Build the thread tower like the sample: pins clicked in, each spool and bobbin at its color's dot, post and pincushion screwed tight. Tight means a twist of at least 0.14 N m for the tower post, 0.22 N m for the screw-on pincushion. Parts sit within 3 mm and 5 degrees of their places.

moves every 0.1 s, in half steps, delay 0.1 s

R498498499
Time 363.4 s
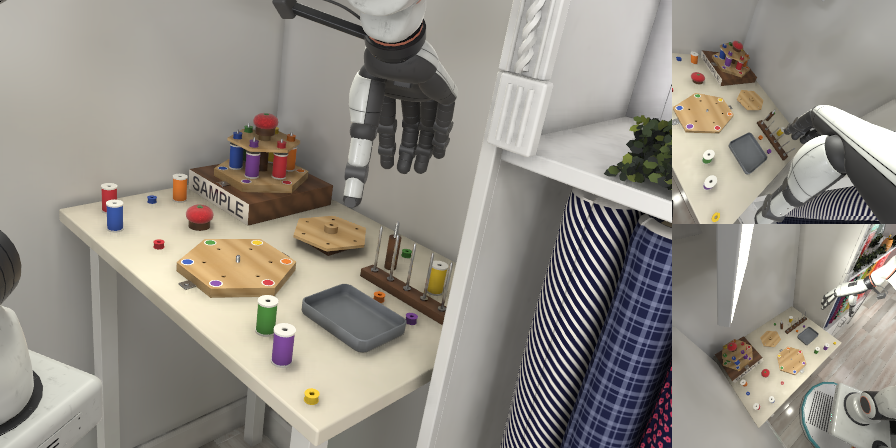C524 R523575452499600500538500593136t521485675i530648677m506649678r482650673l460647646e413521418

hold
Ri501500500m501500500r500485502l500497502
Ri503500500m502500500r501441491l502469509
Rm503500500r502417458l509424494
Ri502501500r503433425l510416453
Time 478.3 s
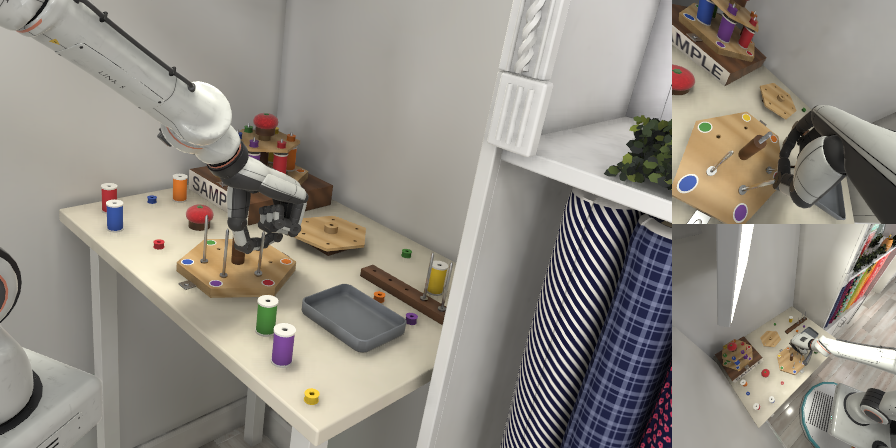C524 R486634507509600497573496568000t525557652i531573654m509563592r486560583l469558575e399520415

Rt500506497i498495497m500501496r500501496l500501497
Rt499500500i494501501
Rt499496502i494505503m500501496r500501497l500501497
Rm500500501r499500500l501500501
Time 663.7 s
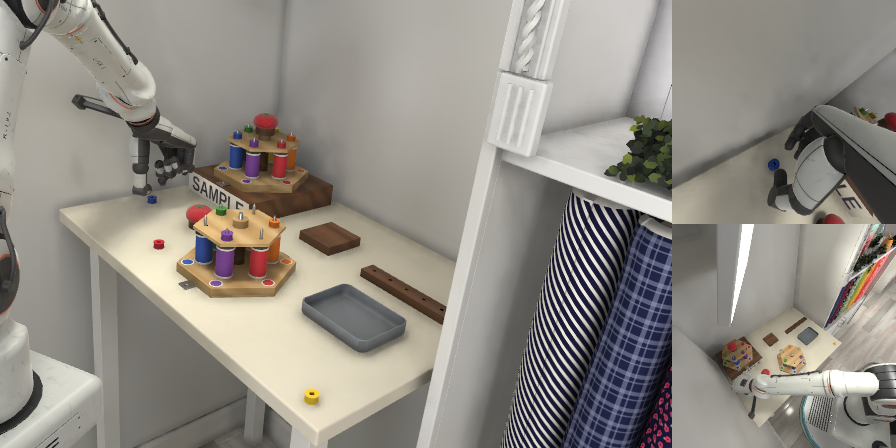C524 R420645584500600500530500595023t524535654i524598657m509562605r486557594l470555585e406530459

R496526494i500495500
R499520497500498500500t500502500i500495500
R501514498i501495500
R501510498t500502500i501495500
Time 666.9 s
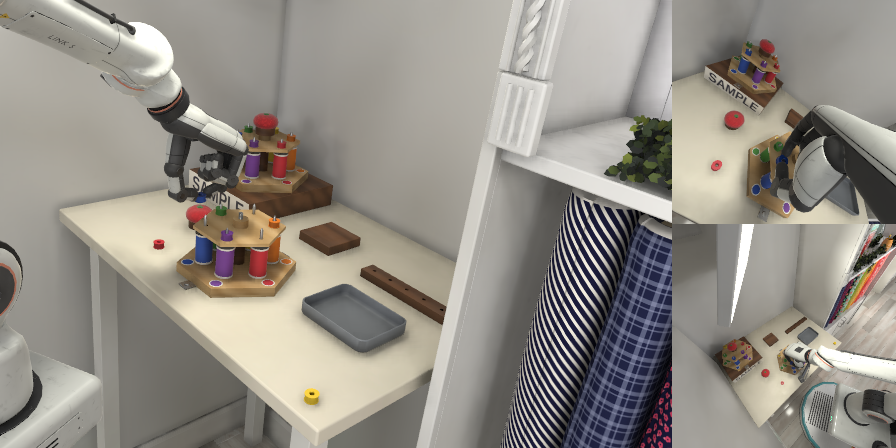C524 R458618517500600502573499569005t525547654i526581657m509564589r486561579l469559572e394522401

R510506482
hold
R503502499498500499500
hold
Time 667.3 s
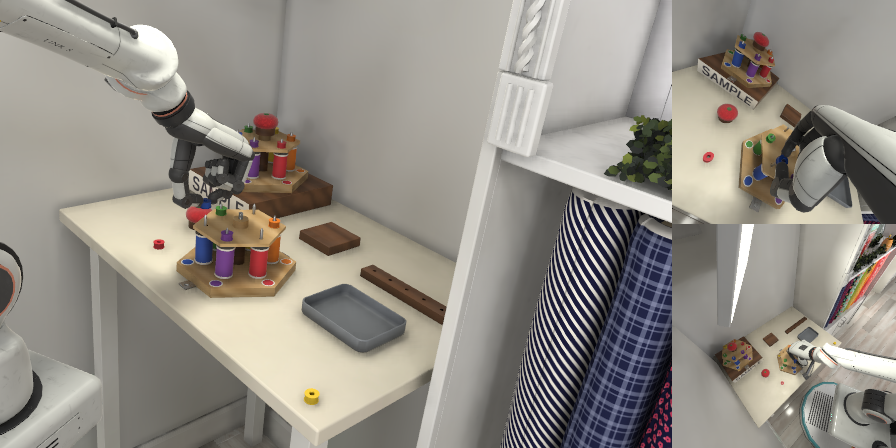C524 R460619513500600501573499568005t525547654i526581657m509564589r486561579l469559572e392523399

hold
hold
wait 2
R499500502
hold
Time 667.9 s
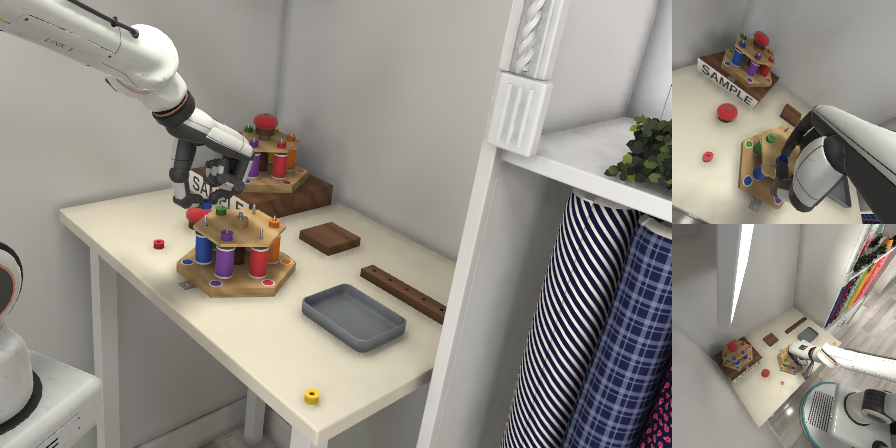C524 R460619513500600500573500568005t525547654i526581657m509564589r486561579l469559572e392523400

hold
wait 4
R502510501
R506522502
R504524501
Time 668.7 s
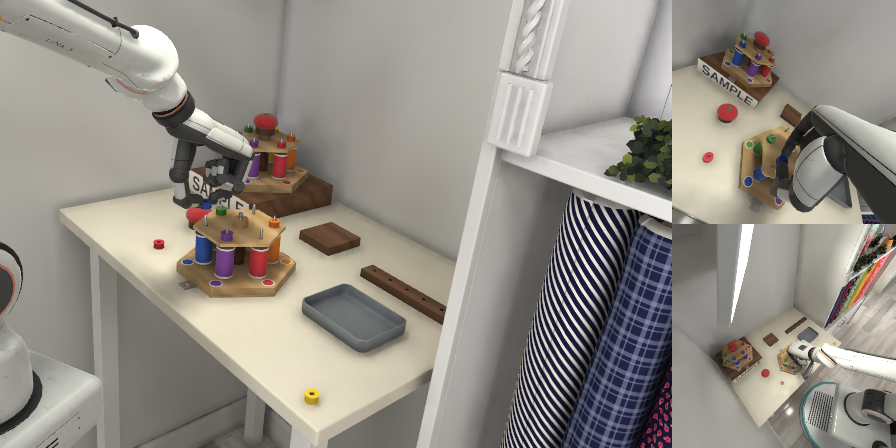C524 R460620513500600500573500568005t525547654i526581657m509564589r486561579l469559572e392522400

R502520501
R501520498
R501524496
R501520498
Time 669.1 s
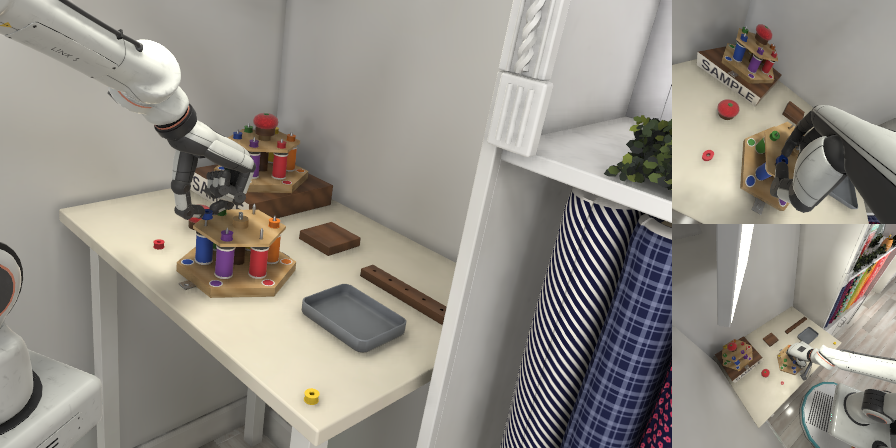C524 R461626514500600500573500568005t525547654i526581657m509564589r486561579l469559572e394522403

R501516498
hold
hold
R500500500
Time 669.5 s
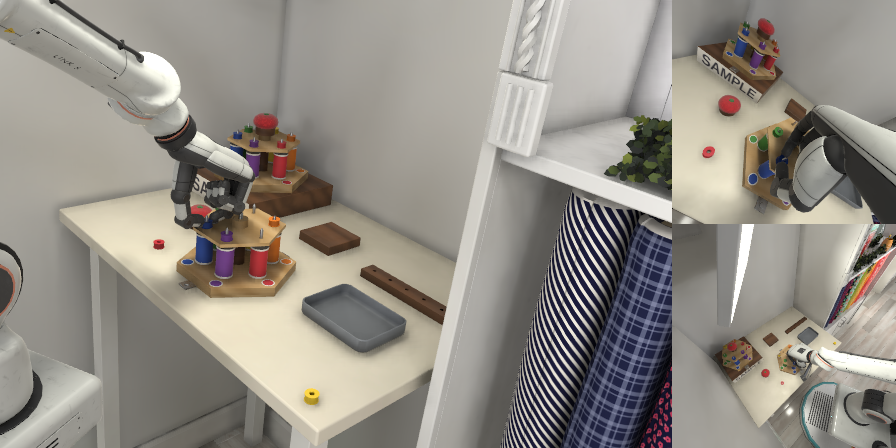C524 R461628513500600500573500568005t525547654i526581657m509564589r486561579l469559572e394522404

hold
hold
R501498498t500508497i501493497
Rt500503499i500497499
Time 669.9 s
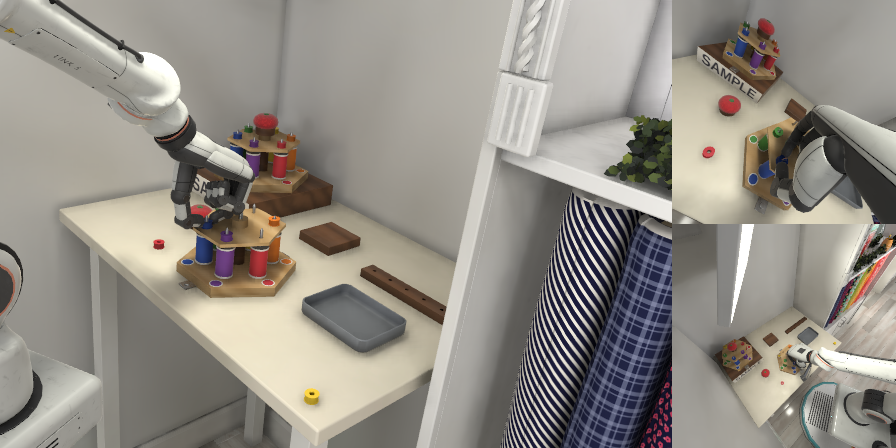C524 R461628513500600500573500568005t525547654i526581657m509564589r486561579l469559572e394522404

R500498500t500499500i500501500
R500498500
Rt500498500i500502500
Rt500498500i500502500
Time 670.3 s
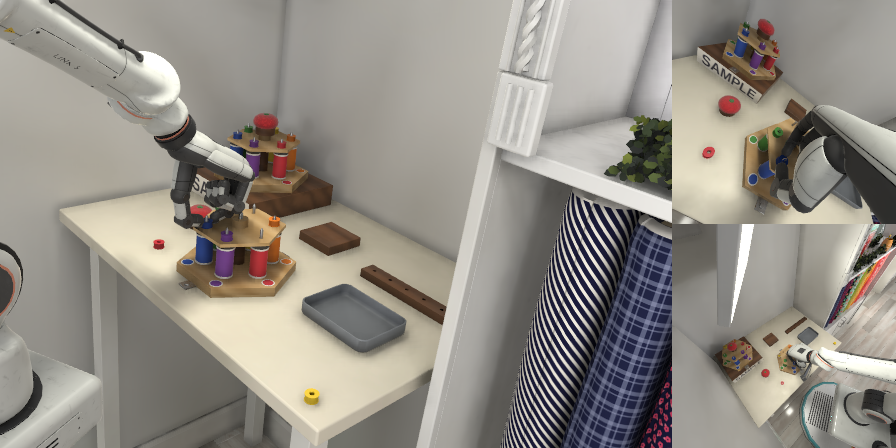C524 R461628513500600500573500568007t525545655i525583657m509564589r486561579l469559572e394522404

Rt500495500i499505500m500500501r500500501l500500501
Rt501500500i500502500m500498506r500499502l500499502
R500488500t500496500i499506499m500499508r500497509l501497507
R498472499t499491501i499510499m500500509r500499507l501498505
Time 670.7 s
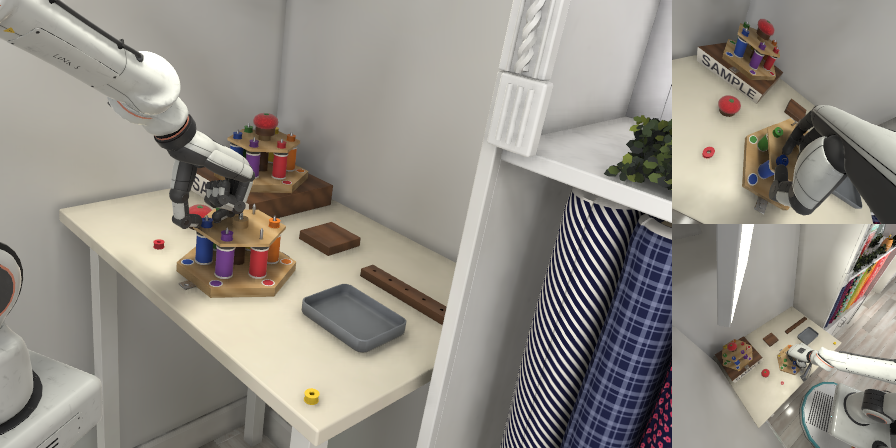C524 R461628513500600500573500568012t525542654i525587657m509563592r486560580l468559573e394522404

R486462510t499492501i499510500m500500508r500499504l501498507
R469460524t499497500i499506500m500499507r500500503l501499506
R450486538l501499505
R434520548499500502500m500500502r500500503
